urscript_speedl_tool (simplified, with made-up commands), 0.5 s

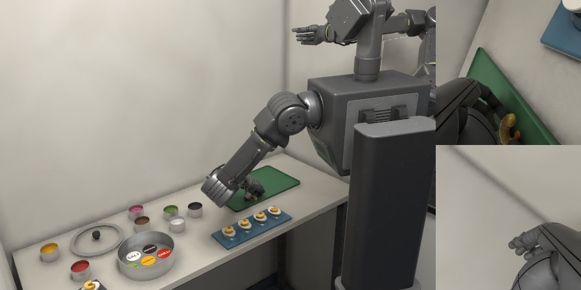R 274 216 1468, -94 2 34, 33 25 91, 81, tips 13 -10 103, 18 89 104, 3 90 105, -11 90 102, -24 88 86. L 97 867 1397, -17 94 30, -87 0 -49, 15, tips 14 -20 90, 14 -58 91, 5 -36 59, -8 -34 52, -18 -33 48. Base. Camera 871, -2 40 91, 100 6 0

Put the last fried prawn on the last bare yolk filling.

right: speedl(in_tool([0.000, 0.000, 0.000, 0.00, 0.00, 0.00]), a=5)
right: rq_move(0)
right: set_thumb([0.000, 0.000, 0.000])
right: set_index([0.000, 0.000, 0.000])
right: set_middle([0.000, 0.000, 0.000])
right: set_ring([0.000, 0.000, 0.000])
right: set_little([0.000, 0.000, 0.000])
left: speedl(in_tool([-0.016, 0.007, 0.008, 0.15, 0.00, 0.44]), a=5)
left: rq_move(217)
left: set_thumb([0.000, 0.000, 0.000])
left: set_index([0.000, 0.000, 0.000])
left: set_middle([0.000, -0.002, -0.001])
left: set_ring([0.000, -0.002, -0.003])
left: set_little([-0.001, -0.002, -0.001])
set_base([0.000, 0.000, 0.000])
